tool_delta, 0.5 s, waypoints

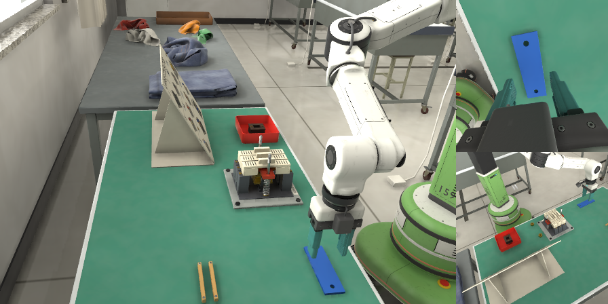R 234 577 625, -1 100 0, -99 -1 -15, 55. Base. Camera 639, 2 49 87, 100 -4 0

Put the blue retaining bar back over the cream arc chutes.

R499499546 B500500500
